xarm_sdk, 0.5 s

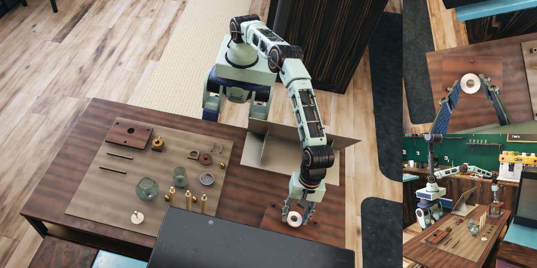R 697 309 988, 19 1 -98, 9 -100 1, 52. Base. Camera 1271 115 2060, -61 -14 -78, -25 97 1
arm.set_servo_cartesian([697.5, 308.8, 988.3, 179.6, -10.7, 5.1])
arm.set_gripper_position(321)
base.move(0.0, 0.0, 0.0)

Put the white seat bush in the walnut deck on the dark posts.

arm.set_servo_cartesian([694.5, 306.4, 985.7, 179.9, -10.4, 5.0])
arm.set_gripper_position(265)
